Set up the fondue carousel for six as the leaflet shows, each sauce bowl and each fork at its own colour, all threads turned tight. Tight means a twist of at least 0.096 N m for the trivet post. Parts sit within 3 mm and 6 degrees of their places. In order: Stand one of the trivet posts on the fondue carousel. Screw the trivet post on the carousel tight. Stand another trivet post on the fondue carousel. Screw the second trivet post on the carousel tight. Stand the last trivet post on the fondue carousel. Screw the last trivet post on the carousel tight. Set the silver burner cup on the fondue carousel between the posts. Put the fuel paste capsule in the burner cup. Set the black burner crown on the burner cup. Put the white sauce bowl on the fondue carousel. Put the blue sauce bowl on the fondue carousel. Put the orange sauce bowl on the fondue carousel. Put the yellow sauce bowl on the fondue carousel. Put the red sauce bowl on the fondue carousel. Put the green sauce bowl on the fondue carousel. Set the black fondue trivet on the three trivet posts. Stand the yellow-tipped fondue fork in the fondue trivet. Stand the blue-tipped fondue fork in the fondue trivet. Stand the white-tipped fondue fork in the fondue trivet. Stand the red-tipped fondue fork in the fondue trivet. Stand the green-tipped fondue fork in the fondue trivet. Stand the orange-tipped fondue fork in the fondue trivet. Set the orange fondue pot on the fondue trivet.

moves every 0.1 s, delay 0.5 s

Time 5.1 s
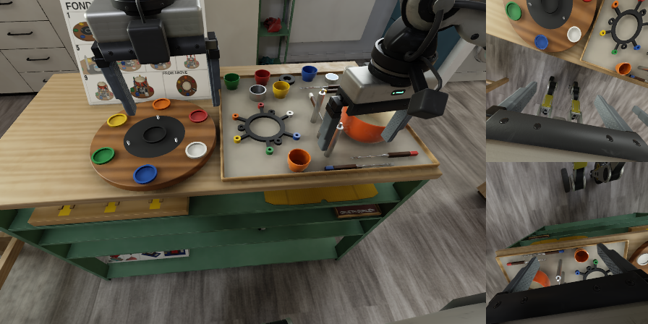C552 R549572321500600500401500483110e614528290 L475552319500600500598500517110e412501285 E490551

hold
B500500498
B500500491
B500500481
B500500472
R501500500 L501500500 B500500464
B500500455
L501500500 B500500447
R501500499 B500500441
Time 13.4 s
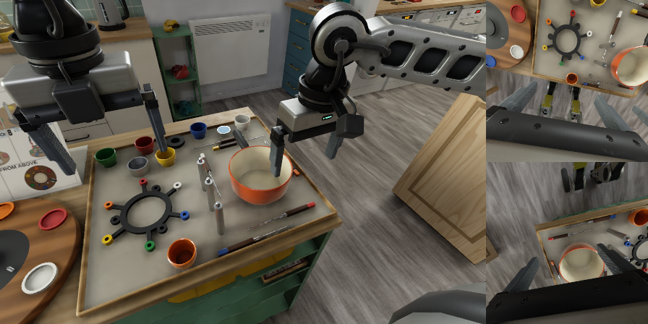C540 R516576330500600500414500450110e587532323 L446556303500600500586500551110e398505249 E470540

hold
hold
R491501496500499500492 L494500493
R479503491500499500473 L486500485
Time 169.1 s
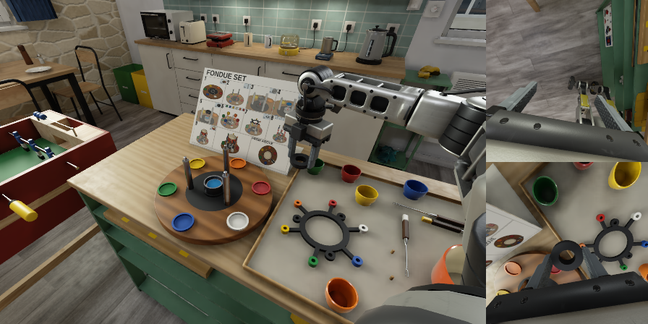C538 R531594377500600500566500425056e584540325 L391557243500600500582500557110e384524174 E466537

R442510497500497500500
R444517497
R453524498501498500500
R463528499
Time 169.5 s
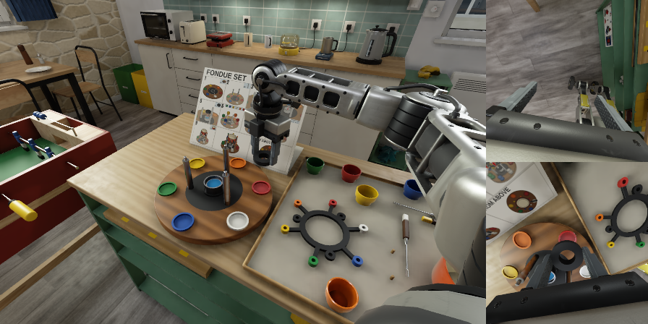C538 R505592376500600500570500428056e566542333 L391557243500600500582500557110e384524174 E466537

R478525500
R491519500
R499511500
hold
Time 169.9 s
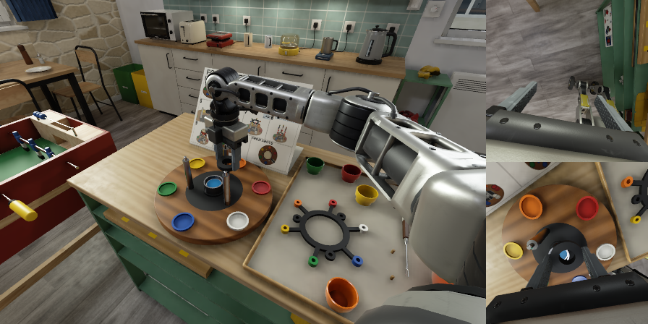C538 R483601375501600500572499430056e545546336 L391557243500600500582500557110e384524174 E466537

hold
hold
hold
hold
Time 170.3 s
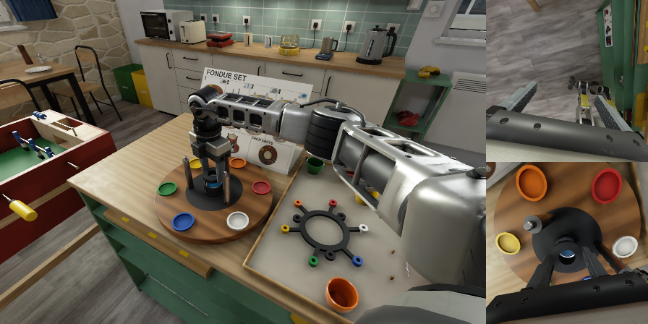C538 R479608375500600500572500430056e539549335 L391557243500600500583500556110e384524174 E466537

R500500500
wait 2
R500501500
R500502500499500500500
R500504500
R500505500
R500505500
R500505500
R500506500
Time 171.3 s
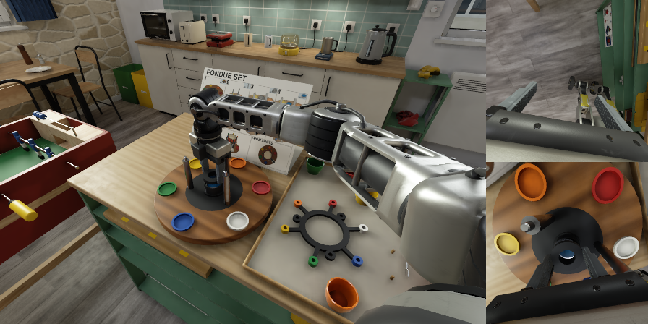C538 R479608375500600500572500431056e539549335 L391557243500600500582500557110e384524174 E466537

R500506500
hold
hold
hold
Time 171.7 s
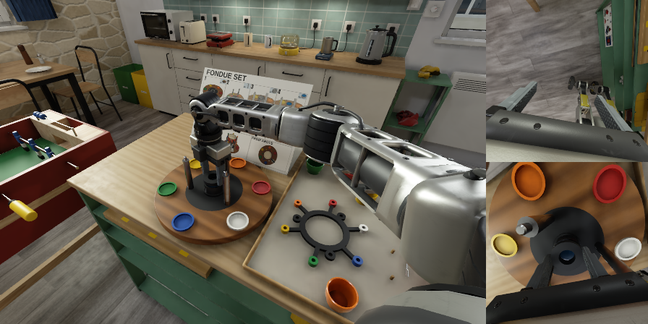C538 R479610375500600499572499431056e538550335 L391557243500600500582500557110e384524174 E466537

hold
hold
R500501500500500500515
hold
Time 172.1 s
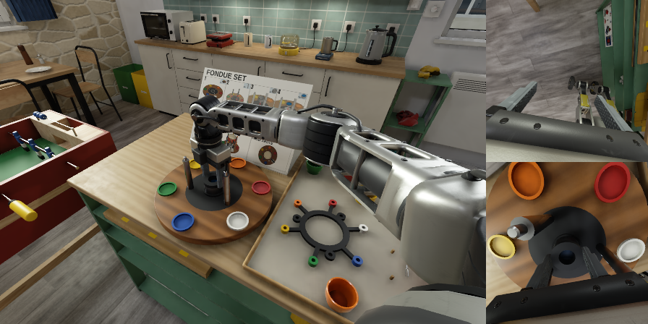C538 R479612375500600500572499430056e538551335 L391557243500600500583500557110e384524174 E466537

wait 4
R500489500
R501477500
R506463499
R516457497
R536467496501502499500
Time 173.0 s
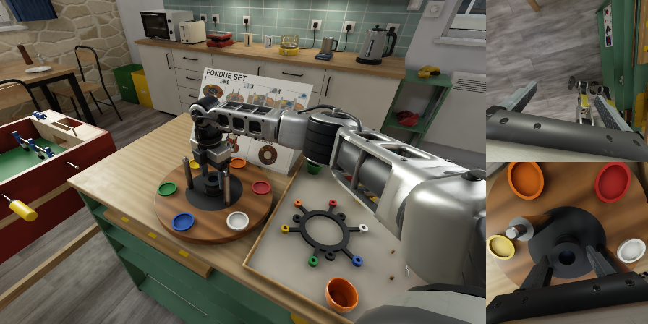C538 R479612375500600500572499430071e538551335 L391557243500600500582500557110e384524174 E466537

R553484493501504498500
R563497492501505497500
R565502491501505497500
R565504491501505498500
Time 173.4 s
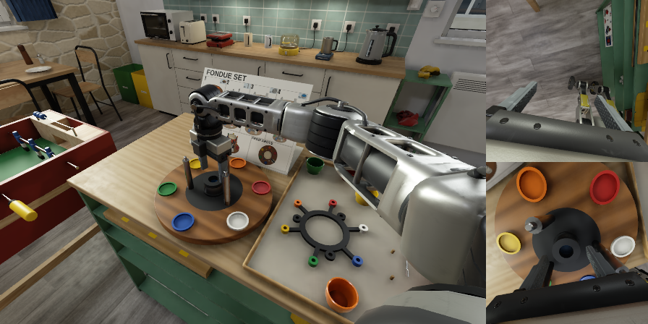C538 R482598375500600500572500431071e543545336 L391557243500600500583500557110e384524174 E466537

R565504491500504498500
R564503491500504498500
R564503491501504498500
R564503491501505497500
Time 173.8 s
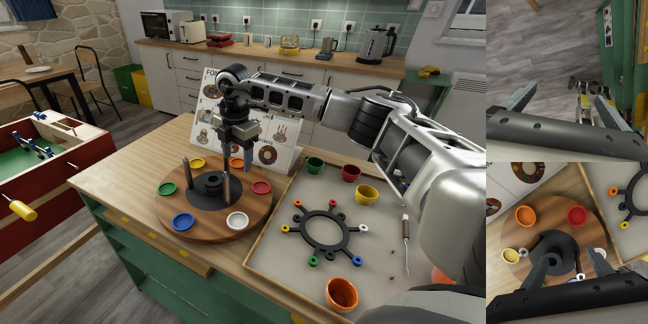C538 R503594372503600502568499427071e567543333 L391557243500600500583500557110e384524174 E466537

R564503491501505497503
R564503491501504498500
R564503491501504498500
R564502491501504498500
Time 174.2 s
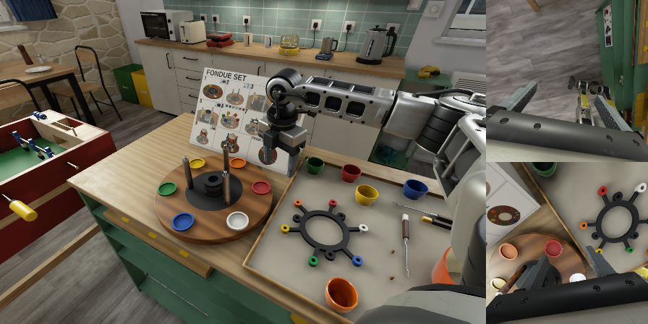C538 R535595367506600504562499422071e589540322 L391557243500600500582500557110e384524174 E466537

R564502492501504497500
R564503492501504497500e518486467
R564503491501505498500e515488468
R563502491502505498500e512490471
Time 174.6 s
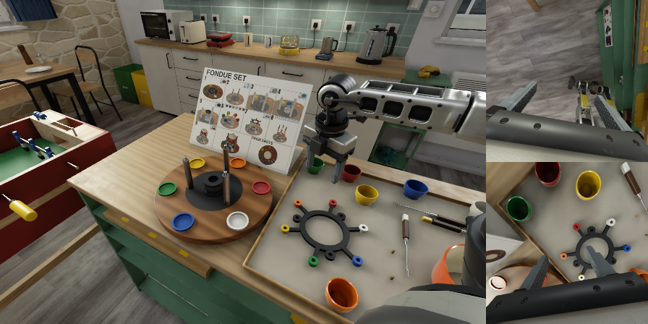C538 R563596364510599505557499418071e605533307 L391557243500600500582500557110e384524174 E466537

R564502491502504497500
R564503491501504497500
R564503491501505498500
R564502492502505498500
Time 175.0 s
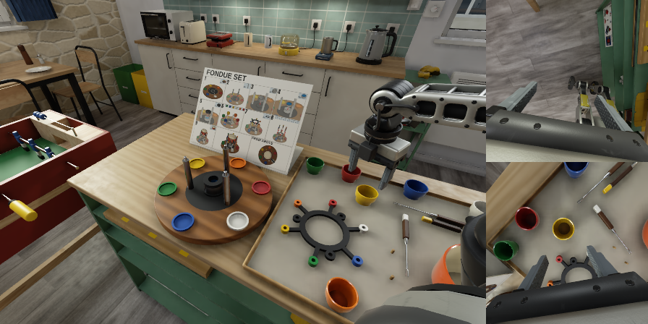C538 R587597360513599506552498415074e613526293 L391557243500600500582500557110e384524174 E466537

R564503492502505497500
R563505491502505497500e502505496
R562507491502505497500e501508499
R557512492501504498500e499511506
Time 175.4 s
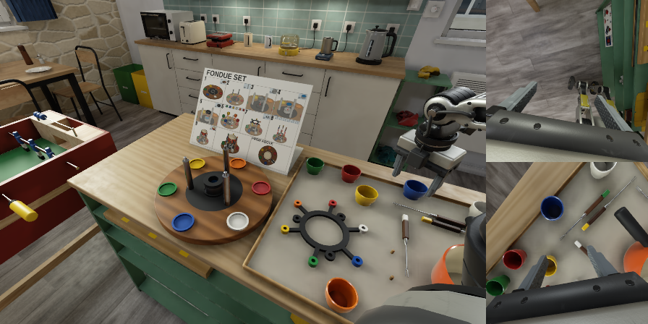C538 R618599356517598507546499411074e616523284 L391558243500600500583500557110e384524174 E466537

R548517494501503498500
R531520498
R515519500
R504511501
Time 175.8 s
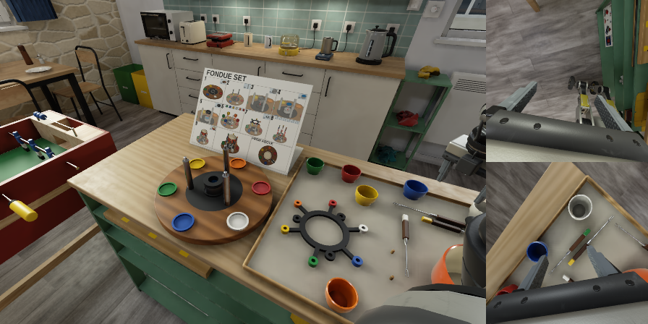C538 R643600353520598508540500408074e616524282 L391557243500600500583500557110e384524174 E466537

hold
hold
hold
hold
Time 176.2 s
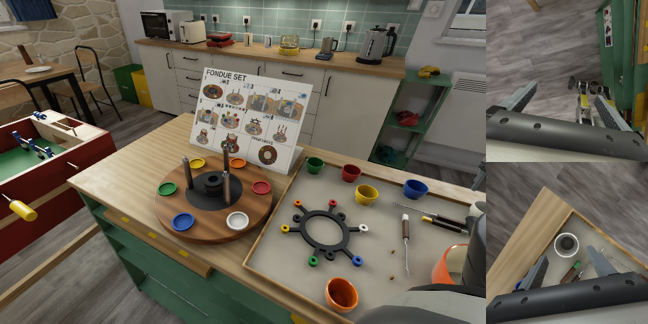C538 R660608350523597509536500407074e615529287 L391557243500600500583500557110e384524174 E466537

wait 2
R502508501
R503515502
R503519504
R504518503
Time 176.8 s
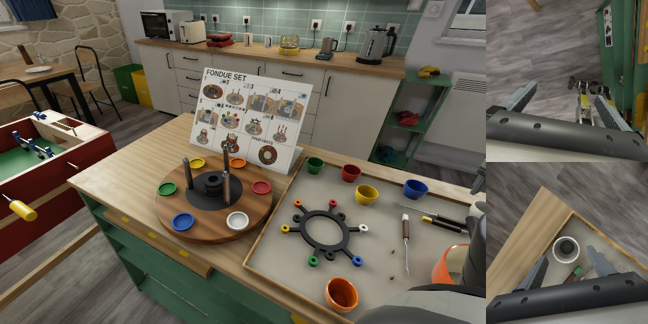C538 R661609350523597509536500407074e615529287 L391557243500600500582500557110e384524174 E466537

R503515502
R502510501
R501505501
hold
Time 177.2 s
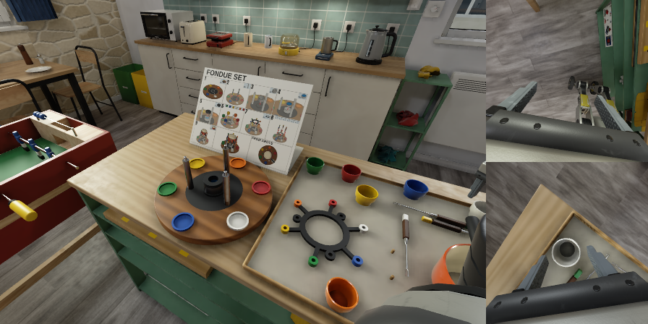C538 R662615351523597509536500407074e614531291 L391557243500600500583500557110e384524174 E466537

R500500500
R500500500500500500460
R500500499500500500460
R500500500500500500460
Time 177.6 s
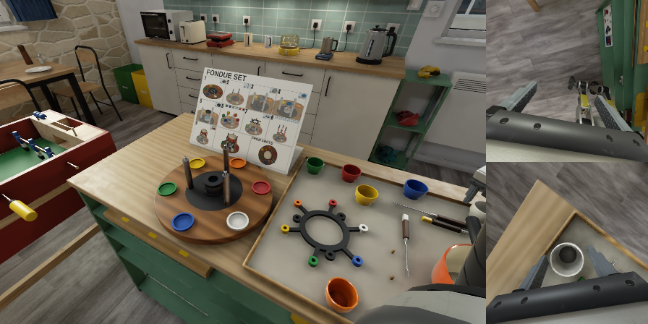C538 R663619352523597509536500407074e612534295 L391557243500600500583500557110e384524174 E466537

R500500500500500500490
R500500500500500500490
R500500500500500500490
hold
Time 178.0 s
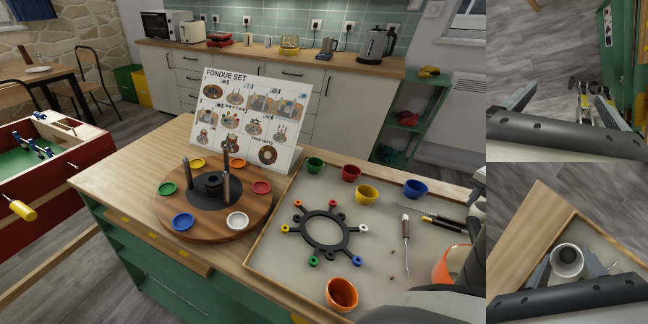C538 R663619352523597509536500407056e612534295 L391557243500600500582500557110e384524174 E466537

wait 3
R499491500
R496480500
R484471498500498500500
R469467498500496500500e511481469
R456468499500495500500e508480468
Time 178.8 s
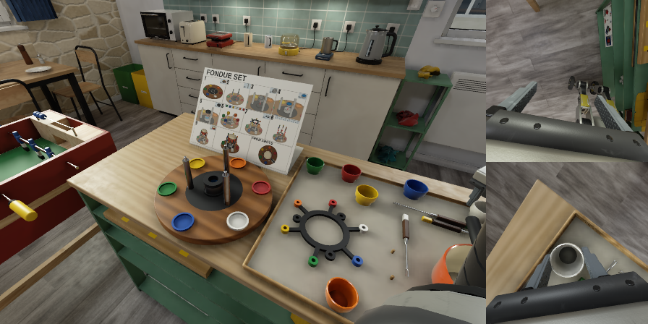C538 R663619352523597509536500407056e612534295 L391557243500600500583500557110e384524174 E466537

R447474499500495500500e505482475
R441482498500493500500e503486482
R439489498500491501500
R438496497499491501500
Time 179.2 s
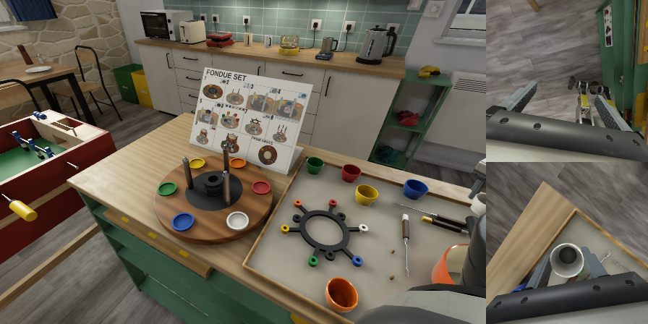C538 R656608351523597509539500408056e615527286 L391557243500600500582500557110e384524174 E466537

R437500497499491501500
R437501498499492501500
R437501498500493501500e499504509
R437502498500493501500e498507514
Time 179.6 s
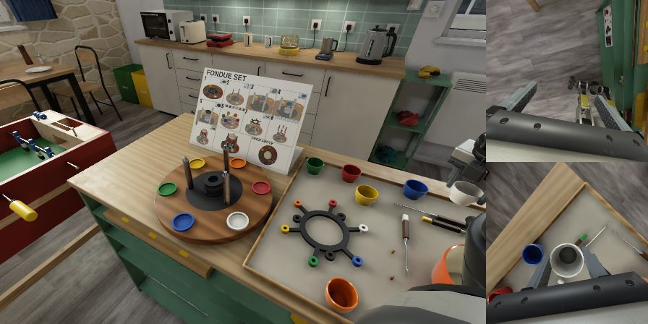C538 R632599351522597513548500413056e617521277 L391557243500600500582500557110e384524174 E466537

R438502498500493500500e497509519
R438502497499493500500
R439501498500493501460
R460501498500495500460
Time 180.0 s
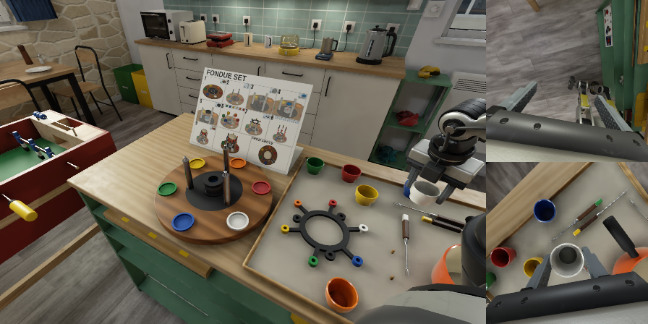C538 R601599350520597515560500420058e616520279 L391557243500600500583500557110e384524174 E466537

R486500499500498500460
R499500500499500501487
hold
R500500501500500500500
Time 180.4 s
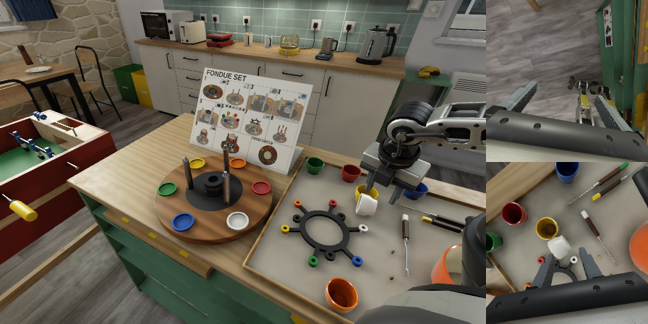C538 R575600349518597517568500426028e614524289 L391557243500600500582500557110e384524174 E466537

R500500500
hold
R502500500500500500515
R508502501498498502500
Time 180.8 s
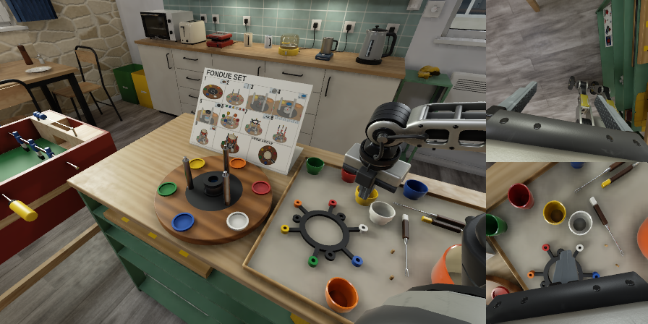C538 R574600349518597516568500427000e613525291 L391557243500600500583500557110e384524174 E466537

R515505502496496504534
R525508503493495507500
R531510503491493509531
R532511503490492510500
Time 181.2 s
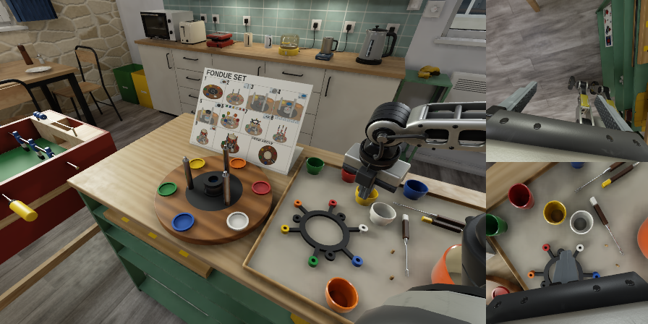C538 R574600349518597517568500427012e613525291 L391557243500600500582500557110e384524174 E466537

R527511503491493508500
R517512502495496504500
R508512501499498501500
R503508500
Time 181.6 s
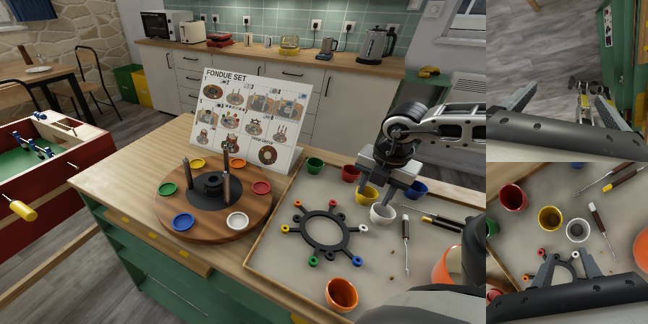C538 R584603350508599508573499432076e614523288 L391557243500600500583500557110e384524174 E466537

hold
hold
hold
hold
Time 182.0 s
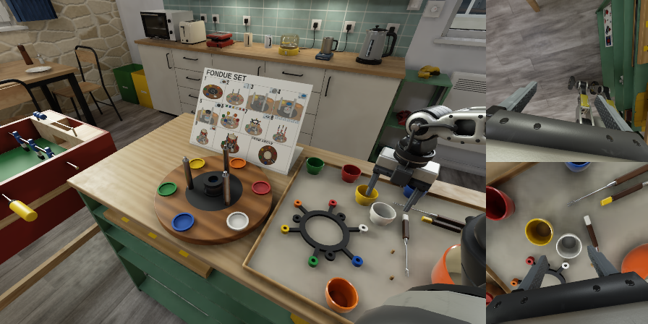C538 R592608351500600500578500437076e614524289 L391557243500600500582500557110e384524174 E466537

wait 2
R500508499
R501516498
R501520498
R501519499
R500516499
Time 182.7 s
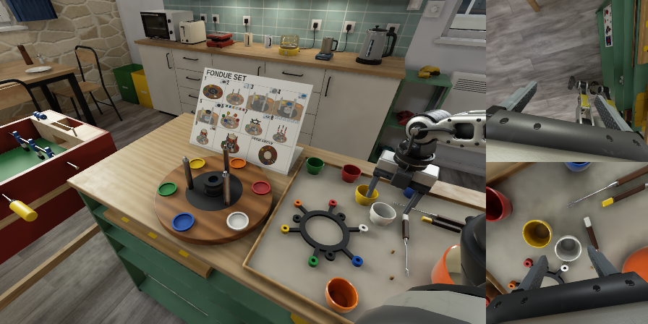C538 R592609351500600500578500437076e614524289 L391557243500600500582500557110e384524174 E466537

R500511500
R500506500
R500502500
hold
